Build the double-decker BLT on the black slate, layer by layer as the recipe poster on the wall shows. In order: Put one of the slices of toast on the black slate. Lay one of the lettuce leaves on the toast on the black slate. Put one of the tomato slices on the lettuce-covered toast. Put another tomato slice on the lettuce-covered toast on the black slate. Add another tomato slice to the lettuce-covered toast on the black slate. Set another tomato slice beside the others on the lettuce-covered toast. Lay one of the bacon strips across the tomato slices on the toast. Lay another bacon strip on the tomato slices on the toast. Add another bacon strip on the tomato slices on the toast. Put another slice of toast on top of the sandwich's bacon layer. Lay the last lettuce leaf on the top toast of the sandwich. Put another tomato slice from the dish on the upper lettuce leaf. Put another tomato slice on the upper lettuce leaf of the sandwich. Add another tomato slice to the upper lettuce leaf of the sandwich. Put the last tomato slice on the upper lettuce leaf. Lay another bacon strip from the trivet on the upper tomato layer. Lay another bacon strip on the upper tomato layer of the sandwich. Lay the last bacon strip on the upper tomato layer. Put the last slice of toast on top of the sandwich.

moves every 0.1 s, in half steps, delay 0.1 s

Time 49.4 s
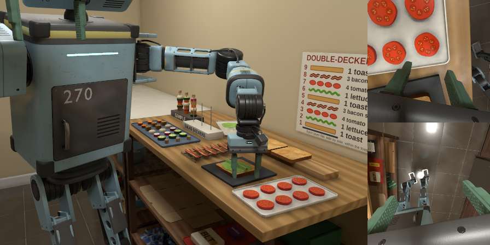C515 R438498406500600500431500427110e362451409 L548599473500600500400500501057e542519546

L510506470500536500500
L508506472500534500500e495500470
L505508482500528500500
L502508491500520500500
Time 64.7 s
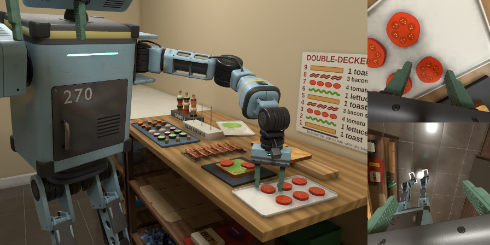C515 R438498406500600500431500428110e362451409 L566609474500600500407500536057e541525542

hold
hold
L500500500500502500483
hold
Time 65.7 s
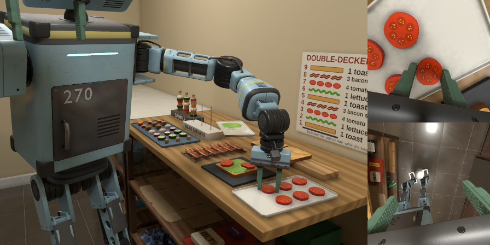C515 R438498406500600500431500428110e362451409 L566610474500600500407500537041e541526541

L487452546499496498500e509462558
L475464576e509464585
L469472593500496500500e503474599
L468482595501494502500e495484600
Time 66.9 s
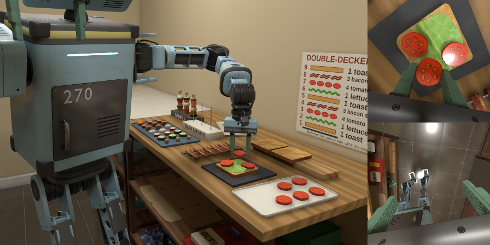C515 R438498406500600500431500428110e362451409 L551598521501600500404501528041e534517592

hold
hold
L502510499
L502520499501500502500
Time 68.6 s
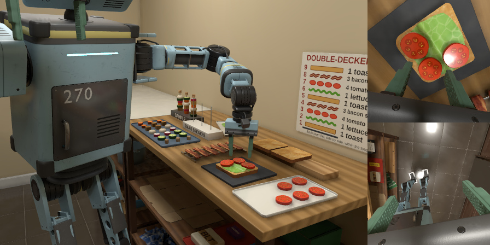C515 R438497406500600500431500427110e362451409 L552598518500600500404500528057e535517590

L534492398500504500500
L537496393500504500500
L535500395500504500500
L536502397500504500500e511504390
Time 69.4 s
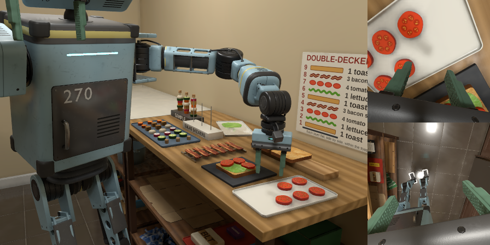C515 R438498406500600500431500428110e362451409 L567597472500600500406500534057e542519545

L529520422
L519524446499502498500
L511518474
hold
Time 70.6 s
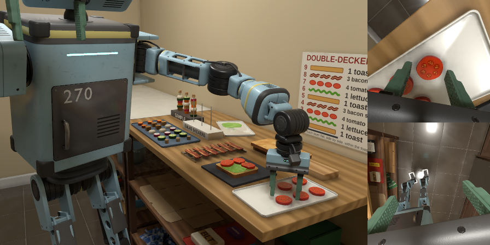C515 R438498406500600500431500428110e362451409 L573608457500600500407500536057e533530520

L500514500
L500506500
hold
L500500500
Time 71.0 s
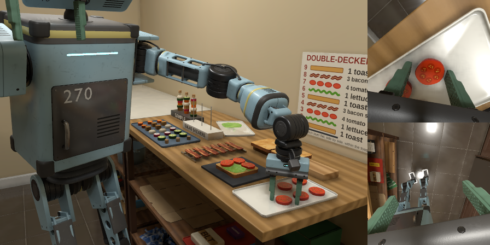C515 R438498406500600500431500428110e362451409 L572610457500600499407500536057e532531519

L500500500500500500484
hold
hold
hold
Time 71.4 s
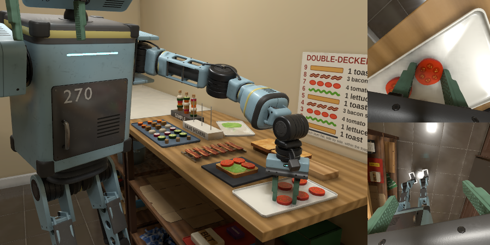C515 R438498406500600500431500428110e362451409 L572610457500600499407500536042e532531519

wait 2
L496476507e513476517
L491454517e527458540
L479454540500498500500
L464472561502496501500
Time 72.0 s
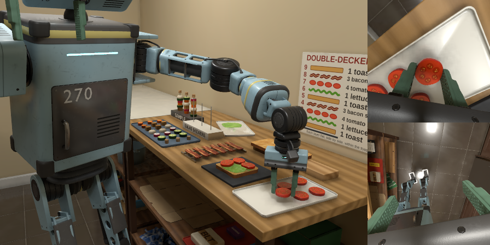C515 R438498406500600500431500427110e362451409 L570603461500600499407501536042e537525528

L457476573501496502500
L451478581500496500500
L447482589500496500500e515470604
L444484592501496502500
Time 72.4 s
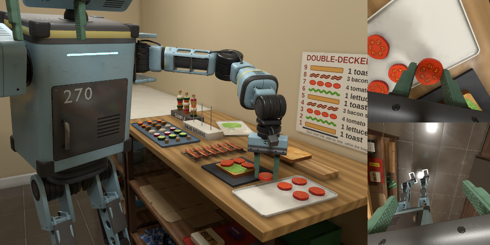C515 R438498406500600500431500427110e362451409 L561599476501600500406501533042e542520545

L444488592501496502500
L446494591502496501500
L451500581502494501500
L463508563
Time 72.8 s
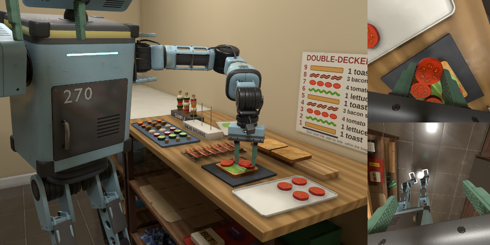C515 R438498406500600500431500427110e362451409 L550597496500600500405500530042e542516567

L477512540500498500500e492498536
L491508517500498500500
hold
hold
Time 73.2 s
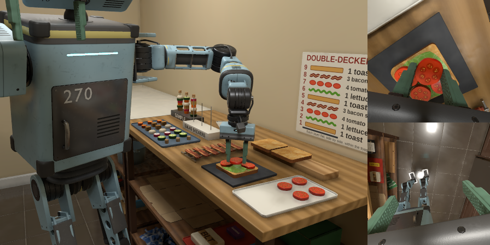C515 R438498406500600500431500428110e362451409 L546598503500600500404500528042e540516576

hold
L500510500
L500522500
L500526500
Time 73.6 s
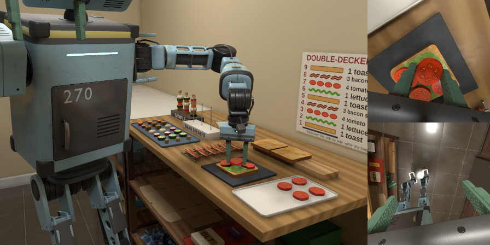C515 R438498406500600500431500428110e362451409 L546600503500600500404500528042e540516575

L500522500
L500516500
L500510500500498500511
hold
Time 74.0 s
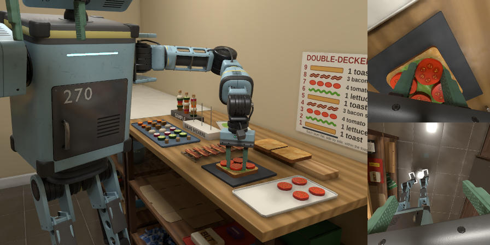C515 R438498406500600500431500427110e362451409 L546604503500600500404500528049e540519574

hold
hold
hold
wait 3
L500482500
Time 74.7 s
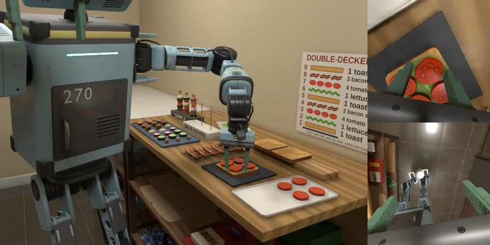C515 R438498406500600500431500427110e362451409 L546605503500600500404500527053e540519574

L500464500
L500458500
L500464500
L500480500
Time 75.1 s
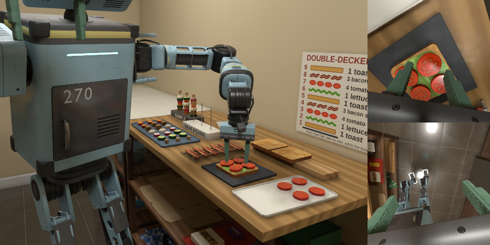C515 R438498406500600500431500427110e362451409 L546597503500600500404500527053e540517576

L500494500
hold
hold
B497501500
B487505500
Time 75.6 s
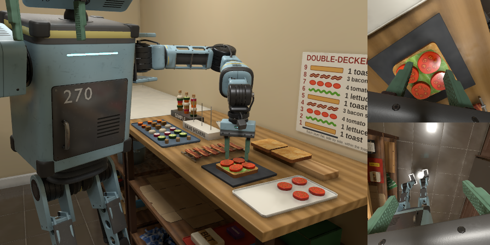C515 R438498406500600500431500427110e362451409 L546596503500600500404500527053e540516576

B473510500
B460515500
L495496510498500501500 B451519500
B447521500
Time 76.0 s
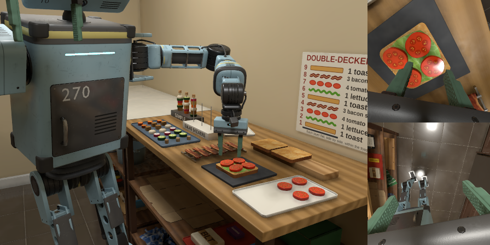C515 R432498418500600500431500427110e357451419 L540596515500600501404500527053e535516586

B447520500
B451519500
B459516500
L501500498 B470511500
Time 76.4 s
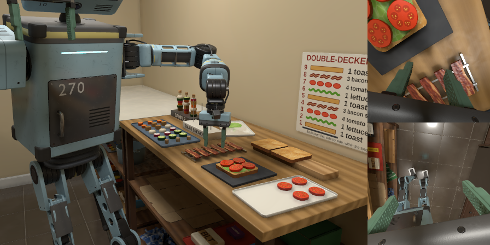C515 R420497443500600500431500428110e344451445 L528596540500600500404500527053e522516613

B483506500
hold
hold
hold
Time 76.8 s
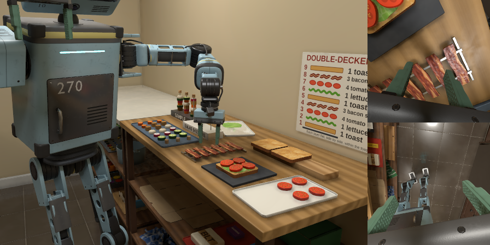C515 R418498446500600500431500428110e342451449 L526596544500600500404499527053e520516617

hold
hold
hold
hold
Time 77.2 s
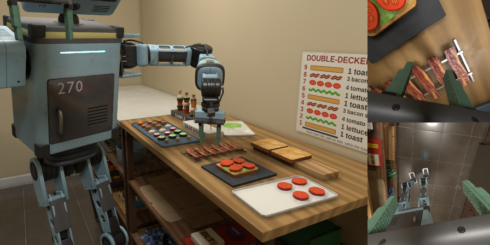C515 R418497446500600500431500427110e342451449 L526596544500600500404500527053e520516617

hold
hold
hold
L496502501500508500500
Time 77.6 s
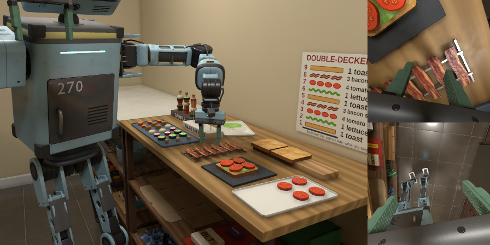C515 R418498446500600500431500428110e342451449 L526596544499600500404499527053e520516617

L490504503500518500500
L483506507500528500500
L478506509500534500540
L474508510500534500540
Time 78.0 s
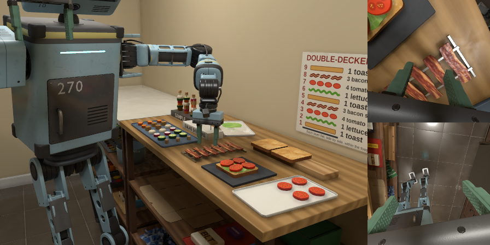C515 R418498446500600500431500427110e342451449 L523597545500600500411499545055e520516618

L472510511500536500540
L471510513500536500540
L471508513500534500500
L470508511498534501500
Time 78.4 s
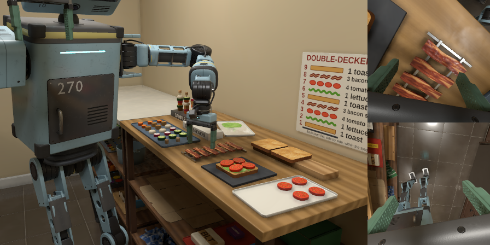C515 R418498446500600500431500427110e342451449 L516599548500600500426500567110e519517620

L472508511498536501500
L474508510500536500500e499496504
L478510509500534500500
L487508504499526498500
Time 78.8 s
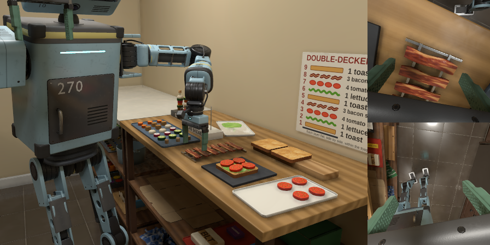C515 R418498446500600500431500428110e342451449 L511601549500600500444500583110e519517622

L493508504500518500500
L496506501500510500500
L500502500500504500500
hold
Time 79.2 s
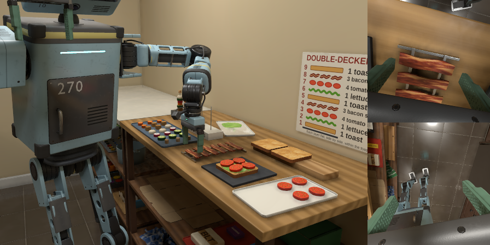C515 R418498446500600500431500428110e342451449 L509602550500600500455500589110e519518622

hold
L503510497
L505520494500498500500
L503524495
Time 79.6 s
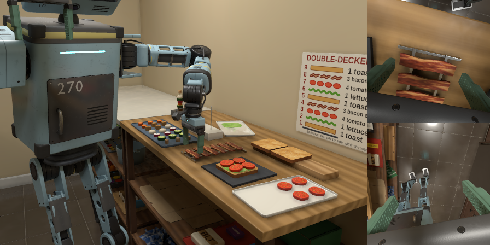C515 R418498446500600500431500428110e342451449 L510603550500600500455500589110e519518621

L501522498
L500518500
L498516501
L500512500
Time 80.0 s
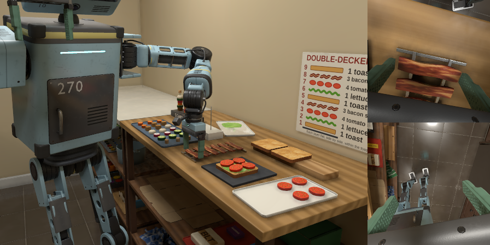C515 R418498446500600500431500427110e342451449 L510608549500600500454500589110e519520619

hold
hold
L500500500500500500490
hold
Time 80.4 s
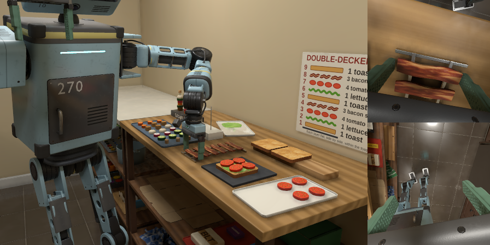C515 R418498446500600500431500428110e342451449 L510609549500600500454500589109e519521619

hold
hold
hold
hold
L503478495
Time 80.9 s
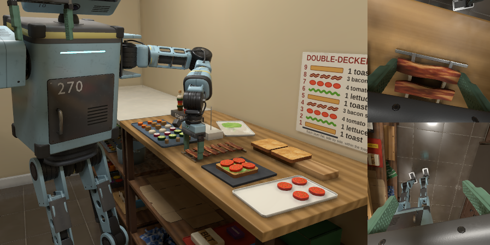C515 R418498446500600500431500428110e342451449 L510609549500600500454500589101e519521619

L512456484
L532454459500498500500
L549464435e516482441
L559474419e517484424
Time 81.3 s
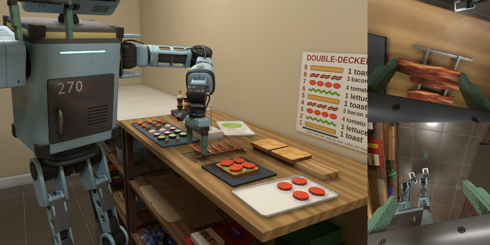C515 R418498446500600500431500427110e342451449 L515601543500600500453500588101e520518617

L563480416502500499500
L561484419
L561490419500498500500
L561494419
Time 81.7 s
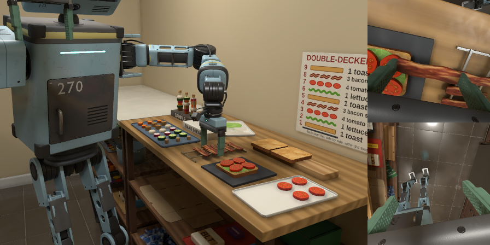C515 R418498446500600500431500428110e342451449 L530597523500600501453499588101e523517595

L560498421499498498500e494506416
L548506437499498498500e491508430
L533512457e491510448
L517512480
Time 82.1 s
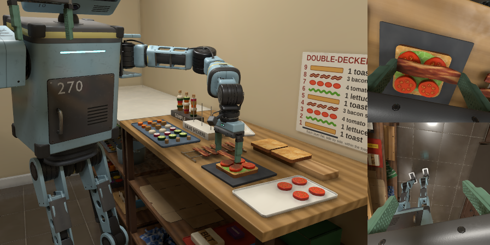C515 R418498446500600500431500427110e342451449 L539597509500600501452499588101e522518582

hold
hold
hold
L500512500
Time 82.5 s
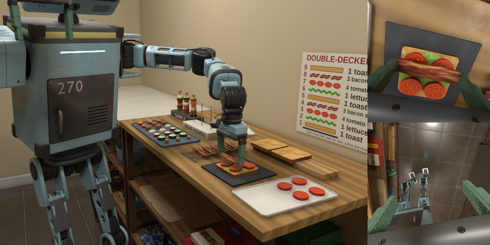C515 R418498446500600500431500427110e342451449 L541598508500600501452500588101e521519579

L500524500498498501500
L500528500
L501524502
L500518500
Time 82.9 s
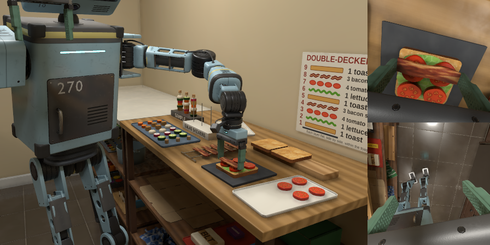C515 R418498446500600500431500428110e342451449 L541603508500600500451500587101e521522578

L500510500500500500509
hold
hold
hold
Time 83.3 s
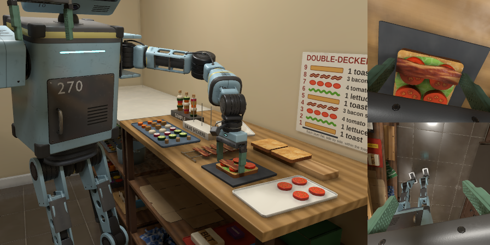C515 R418498446500600500431500428110e342451449 L541604508500600500451500587110e521523578

hold
hold
L499476504
L493454512
L477456542499502498500
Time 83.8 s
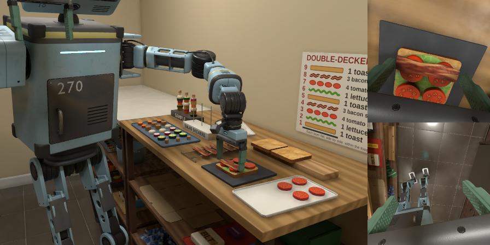C515 R418498446500600500431500427110e342451449 L540599509500600500451500587110e521520581

L462476576e511472584
L457490592500502500500e508478596
L456496595e500488596
L454504595501502502500e493496594
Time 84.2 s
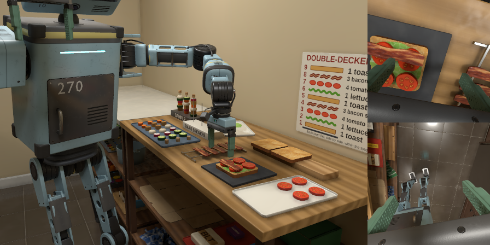C515 R418498446500600500431500427110e342451449 L533596525501600500452501588110e523516595

L454502591500502500500e486496592
L453512594502502501500e482502587
L458516588501502502500e479504582
L468522566500502500500
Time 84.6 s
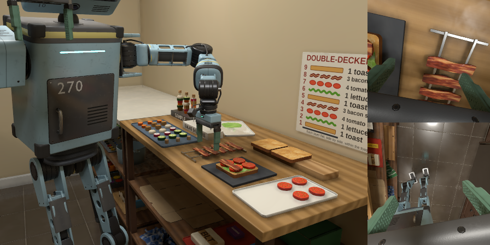C515 R418498446500600500431500427110e342451449 L522598548500600500454500589110e519516621

L478524544500502500500
L488516522
hold
hold
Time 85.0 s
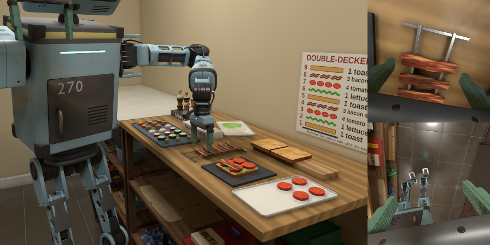C515 R418498446500600500431500428110e342451449 L519602554500600500455501589110e517517626

hold
hold
L500510500
L499520498
L499524498
